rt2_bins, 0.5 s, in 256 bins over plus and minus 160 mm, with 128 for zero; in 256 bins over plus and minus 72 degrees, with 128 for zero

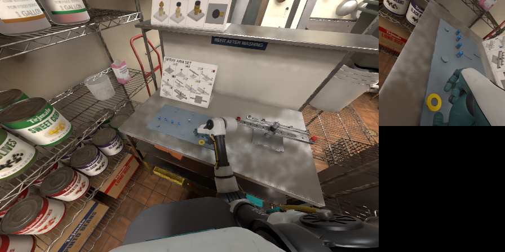R 485 -143 903, 0 0 -100, 71 71 0, 27, tips 16 18 107, 16 76 108, 6 44 74, -10 40 66, -22 39 60. Base. Camera 71 -13 1525, 65 -8 -76, -13 -99 0

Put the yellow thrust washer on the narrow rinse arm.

0 125 130 115 128 128 128 188 129 130 128 129 126 128 128 128 128 128 128 128 128 128 128 128 128 128
